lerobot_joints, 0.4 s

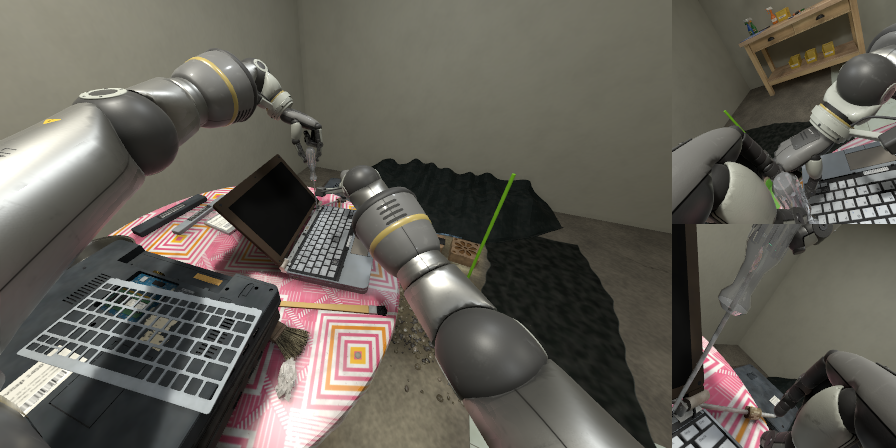R joints 114 -19 -44 47 9 -44 33, 916 237 67, 33 28 -90, 85 34 41, 7, tips 13 25 105, 13 53 106, 6 37 62, -8 34 55, -18 33 50. L joints -30 143 85 31 138 -90 -58, 867 301 184, -20 -22 -95, -50 86 -9, 7, tips 13 -24 104, 13 -51 105, 5 -38 52, -9 -36 47, -18 -35 43. Torso joints 8. Camera 411 35 389, 72 32 -61, 40 -91 0
{"right_j1.pos": 113.8, "right_j2.pos": -19.2, "right_j3.pos": -44.4, "right_j4.pos": 46.6, "right_j5.pos": 8.5, "right_j6.pos": -44.5, "right_j7.pos": 33.1, "right_grip.pos": 9, "right_thumb_x.pos": 12.7, "right_thumb_y.pos": 25.2, "right_thumb_z.pos": 104.6, "right_index_x.pos": 12.9, "right_index_y.pos": 53.1, "right_index_z.pos": 105.7, "right_middle_x.pos": 5.6, "right_middle_y.pos": 36.8, "right_middle_z.pos": 61.9, "right_ring_x.pos": -8.4, "right_ring_y.pos": 34.2, "right_ring_z.pos": 55.2, "right_little_x.pos": -18.1, "right_little_y.pos": 33.1, "right_little_z.pos": 50.2, "left_j1.pos": -29.5, "left_j2.pos": 143.3, "left_j3.pos": 85.5, "left_j4.pos": 31.3, "left_j5.pos": 137.9, "left_j6.pos": -89.5, "left_j7.pos": -58.1, "left_grip.pos": 9, "left_thumb_x.pos": 12.9, "left_thumb_y.pos": -24.5, "left_thumb_z.pos": 104.1, "left_index_x.pos": 12.9, "left_index_y.pos": -50.7, "left_index_z.pos": 105.2, "left_middle_x.pos": 5.5, "left_middle_y.pos": -38.3, "left_middle_z.pos": 52.2, "left_ring_x.pos": -8.7, "left_ring_y.pos": -36.1, "left_ring_z.pos": 47.2, "left_little_x.pos": -18.3, "left_little_y.pos": -34.7, "left_little_z.pos": 43.0, "t1.pos": 7.6}

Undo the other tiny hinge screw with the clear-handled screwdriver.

{"right_j1.pos": 113.9, "right_j2.pos": -19.2, "right_j3.pos": -44.4, "right_j4.pos": 46.3, "right_j5.pos": 8.6, "right_j6.pos": -44.3, "right_j7.pos": 33.0, "right_grip.pos": 9, "right_thumb_x.pos": 13.0, "right_thumb_y.pos": 25.8, "right_thumb_z.pos": 104.2, "right_index_x.pos": 12.7, "right_index_y.pos": 53.3, "right_index_z.pos": 105.8, "right_middle_x.pos": 5.6, "right_middle_y.pos": 36.7, "right_middle_z.pos": 61.9, "right_ring_x.pos": -8.4, "right_ring_y.pos": 34.2, "right_ring_z.pos": 55.2, "right_little_x.pos": -17.9, "right_little_y.pos": 33.2, "right_little_z.pos": 50.2, "left_j1.pos": -28.6, "left_j2.pos": 136.7, "left_j3.pos": 84.3, "left_j4.pos": 44.3, "left_j5.pos": 136.4, "left_j6.pos": -78.8, "left_j7.pos": -47.5, "left_grip.pos": 0, "left_thumb_x.pos": 13.3, "left_thumb_y.pos": -41.7, "left_thumb_z.pos": 98.3, "left_index_x.pos": 15.9, "left_index_y.pos": -32.3, "left_index_z.pos": 97.5, "left_middle_x.pos": 5.4, "left_middle_y.pos": -38.3, "left_middle_z.pos": 52.3, "left_ring_x.pos": -9.0, "left_ring_y.pos": -35.5, "left_ring_z.pos": 46.9, "left_little_x.pos": -17.8, "left_little_y.pos": -34.0, "left_little_z.pos": 43.8, "t1.pos": 7.4}
